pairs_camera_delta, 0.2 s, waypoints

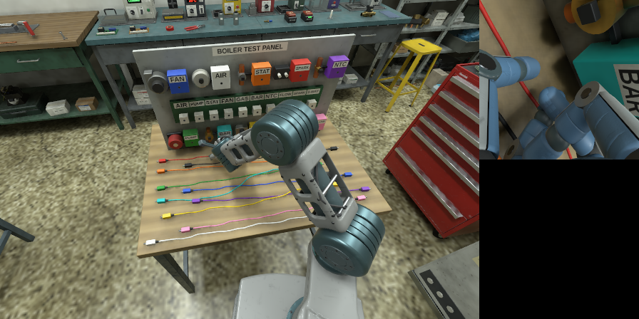R -56 -48 919, -11 -12 99, 87 -48 4, 8, tips 0 -39 157, -24 0 98, 0 -12 137, -4 0 152. Base. Head 9 50. Camera 697, 0 -65 -76

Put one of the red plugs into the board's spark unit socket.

position x=+3 y=+17 z=-11 rotation rx=+0.0 ry=-2.9 rz=-3.4 grip=+2 thumb thumb_x=+0 thumb_y=-1 thumb_z=+0 index index_x=+0 index_y=+0 index_z=+0 middle middle_x=+0 middle_y=+3 middle_z=+3 ring ring_x=+6 ring_y=+0 ring_z=-3 | base forward=+0 left=+0 turn_left=+0.0 | head pan=-0.1 tilt=+0.0
